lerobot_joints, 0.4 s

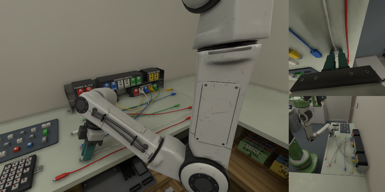R joints 8 -13 -48 125 10 -100 -50, 570 268 17, 0 42 -91, -100 -1 0, 15. Torso joints 550. Base. Camera 167 245 419, 78 -44 -45, -51 -86 -3
{"j1.pos": 8.5, "j2.pos": -13.5, "j3.pos": -48.1, "j4.pos": 124.8, "j5.pos": 9.8, "j6.pos": -100.2, "j7.pos": -49.9, "grip.pos": 16, "t1.pos": 549.6, "forward.pos": 0.0, "left.pos": 0.0, "turn_left.pos": 0.0}

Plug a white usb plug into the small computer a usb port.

{"j1.pos": 8.9, "j2.pos": -11.4, "j3.pos": -48.9, "j4.pos": 128.5, "j5.pos": 10.4, "j6.pos": -104.1, "j7.pos": -45.5, "grip.pos": 0, "t1.pos": 549.6, "forward.pos": 0.2, "left.pos": 0.0, "turn_left.pos": 0.0}
